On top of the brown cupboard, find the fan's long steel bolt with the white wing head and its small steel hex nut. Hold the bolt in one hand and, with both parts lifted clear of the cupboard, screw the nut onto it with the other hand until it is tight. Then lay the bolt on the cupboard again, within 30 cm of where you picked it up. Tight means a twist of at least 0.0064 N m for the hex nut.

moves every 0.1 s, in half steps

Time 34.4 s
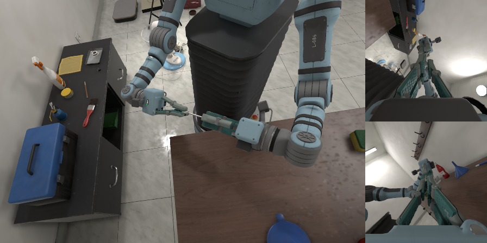C561 R480625326584478450476568430004e463622403 L500620313417523550468406490006e578627333

L501498503411524556500
L501500503411524556500
L502500501412524554500
L500500500412524554500
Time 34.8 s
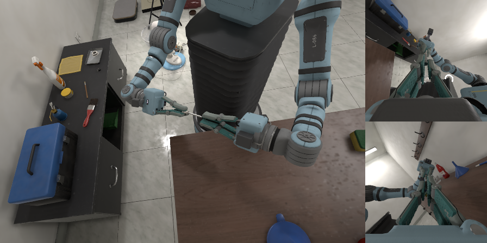C561 R480625326584478450476568430004e463622403 L500620314416522550511418556006e578627333

L500500500415524553500
L502500501414524555500
L502500501414524555500
L502502501412524554500
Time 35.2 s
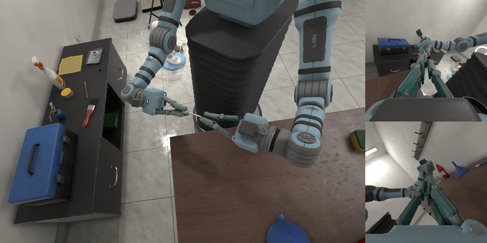C561 R480625326584478450476568430004e463622403 L500620314417522551547480586006e578627333

L500502500412522554500
L500500500412522554500
L500500500412524554500
L500500500412524554500
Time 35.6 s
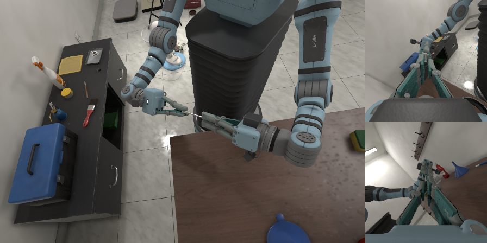C561 R480625326584478450476568430004e463622403 L500620314417523551554555564006e578627333

L500500500411524556500
L500500500412524554500
L500500500414524555500
L500500500414524555500
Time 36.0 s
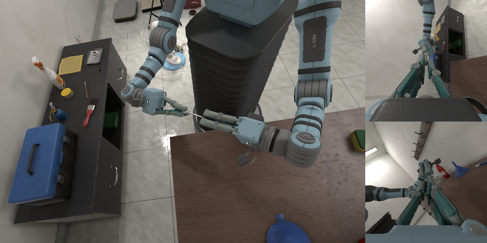C561 R480625326584478450476568430004e463622403 L500620313417522551527596502006e577627333

L500500500421522549500
L500500500451512529500
L500500500481504511500
hold
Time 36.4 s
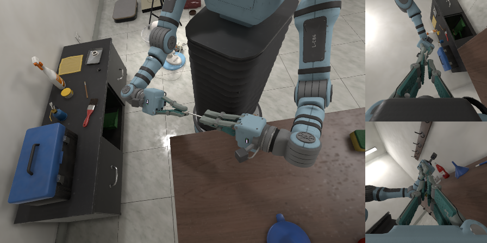C561 R480625326584478450476568430004e463622403 L500620313417523550508595470006e577627333

hold
L500500500500500500512
hold
hold
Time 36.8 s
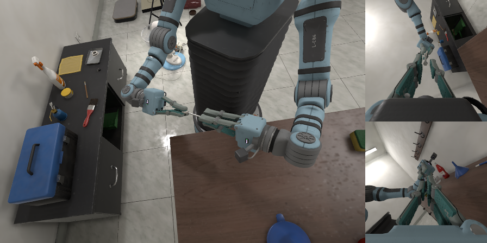C561 R480625326584478450476568430004e463622403 L500620313417523550508595470018e577627333

hold
L500498500506498496500
L502500501539490477500
L501500503571482458500
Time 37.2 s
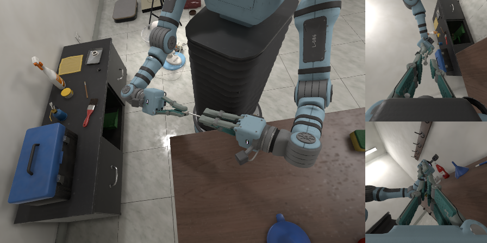C561 R480625326584478450476568430004e463622403 L500620313417523550521597491018e577627333

L501500503585478449500
L499498502586476445500
L500498500586476445500
L502498501588476446500
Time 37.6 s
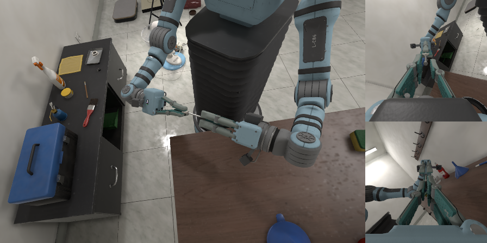C561 R480625326584478450476568430004e463622403 L500620313417523550549573548018e578627333

L501498503588476446500
L499498502589476444500
L500498500588476446500
L500498500588476446500
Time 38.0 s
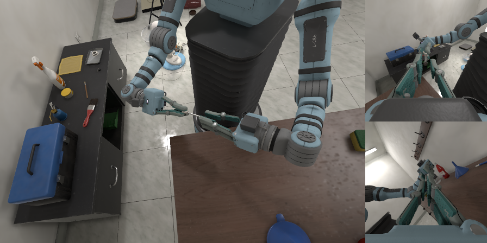C561 R480625326584478450476568430004e463622403 L500620314416522550550494586018e578627333

L500498500588478446500
L500498500588478446500
L500500500586476445500
L500500500586476445500
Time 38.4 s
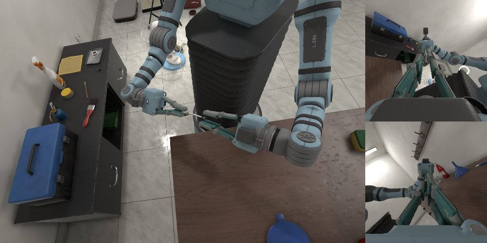C561 R480625326584478450476568430004e463622403 L500620314417523550518426564018e578627333

L500498500588476446500
L498498499588476446500
L498500499585476447500
L500500500585476447500
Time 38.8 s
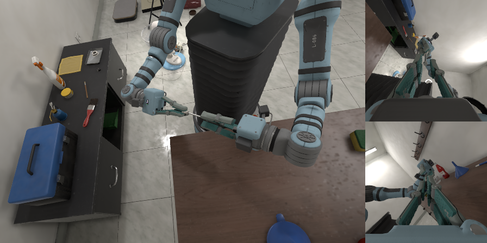C561 R480625326584478450476568430004e463622403 L500620313416523550475403503018e578627333

L500500500588476446500
L500500500587478448500
L500500500587478448500
L500500500589476444500
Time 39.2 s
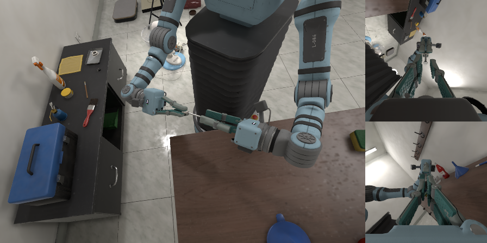C561 R480625326584478450476568430004e463622403 L500620313417522550448440440018e577627333

L500500500587476444500
L500500500588476446500
L500502500588476446500
L499502502582478450500
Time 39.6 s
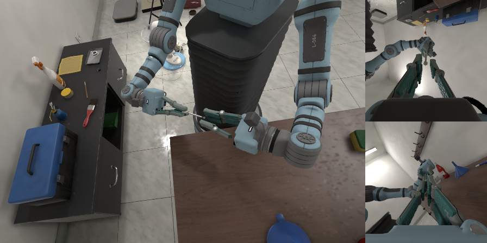C561 R480625326584478450476568430004e463622403 L500620313417522551451513414018e577627333

L499500502550486467500
L500500500517494489500
hold
hold
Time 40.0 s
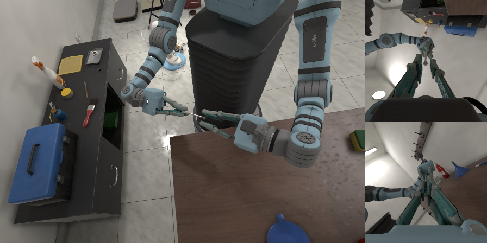C561 R480625326584478450476568430004e463622403 L500620313416523550457531415018e577627333

L500500500499500502488
hold
hold
hold
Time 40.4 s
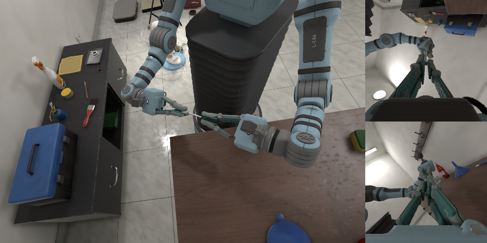C561 R480625326584478450476568430004e463622403 L500620313416522550457530415006e577627333

L501498503494502504500
L499498502462510521500
L500498500431520543500
L500498500415524553500
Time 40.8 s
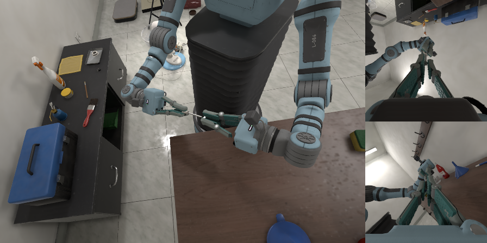C561 R480625326584478450476568430004e463622403 L500620313417522550446489416006e577627333

L500498500411524556500
L499498502412524554500
L501498503412524554500
L501500503412524554500
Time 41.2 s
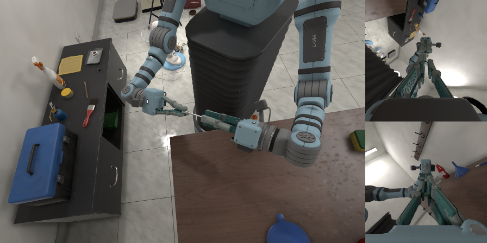C561 R480625326583478450476568430004e463622404 L500620313416523550451428451006e577627333

L500500500414524555500
L500500500414524555500
L501498503412524554500
L501498503412524554500
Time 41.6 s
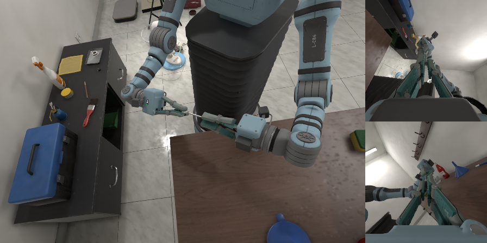C561 R480625326584478450476568430004e463622403 L500619314417522550489404525006e577627333

L501500503415524553500
L502500501412524554500
L500500500414522555500
L500500500414522555500
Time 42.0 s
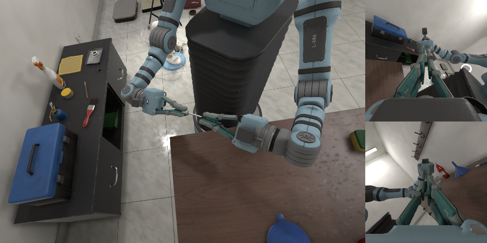C561 R480625326584478450476568430004e463622403 L500620314417522551527437573006e578627333

L502502501413524552500
L502502501412524554500
L500500500412524554500
L500500500414522555500
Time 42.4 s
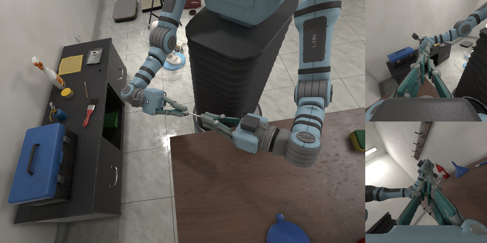C561 R480625326584478450476568430004e463622403 L500620314417523551555519581006e578627333

L500500500414524555500
L500500500413524552500
L500500500412524554500
L500502500414522555500
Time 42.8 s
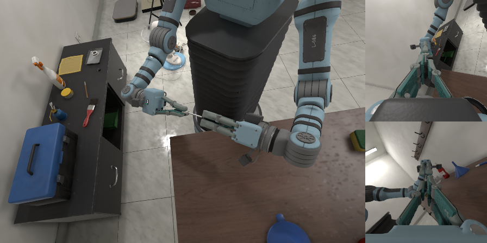C561 R480625326584478450476568430004e463622403 L500620314417523551544582536006e577627333

L500500500414522555500
L500500500412524554500
L498500499418522550500
L498500499450514533500
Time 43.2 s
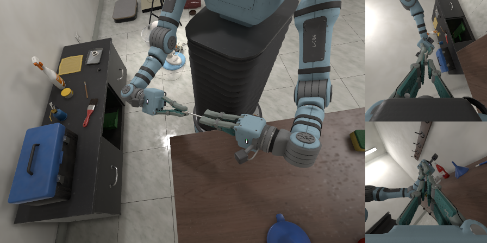C561 R480625326584478450476568430004e463622403 L500620313417523550510596474006e577627333

hold
L500500500497500501500
hold
L502500501500500500512
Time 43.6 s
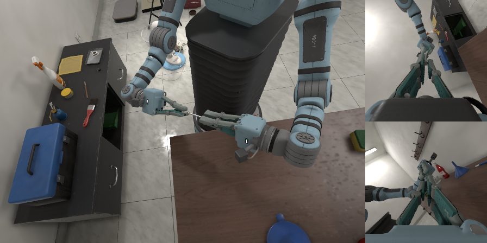C561 R480625326584478450476568431004e463622404 L500620313417523550508595471006e577627333

hold
hold
hold
L499498502506498496500
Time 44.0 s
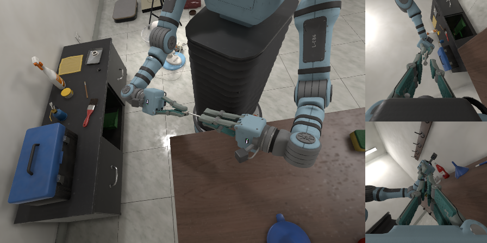C561 R480625326584478450476568430004e463622403 L500620313417522550508595471018e577627333

L499498502537490476500
L499500502570482455500
L502500501585478449500
L502500501588476446500
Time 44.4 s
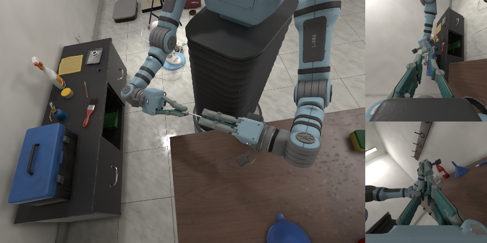C561 R480625326584478450476568430004e463622403 L500620313417522551539589525018e577627333

L502498501589476444500
L501498503588476446500
L499498502586476445500
L500498500586476445500
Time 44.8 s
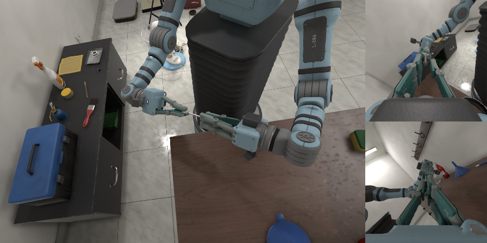C561 R480625326584478450476568430004e463622403 L500620314417523550555533577018e578627333

L500498500588476446500
L499498502588476446500
L499498502588476446500
L500498500585478447500
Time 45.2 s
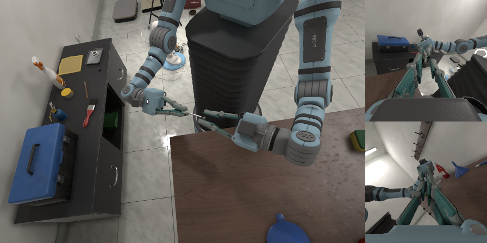C561 R480625326584478450476568430004e463622403 L500620314417522550538457582018e578627333

L500498500588476446500
L500500500588476446500
L500500500588476446500
L498498499589476444500
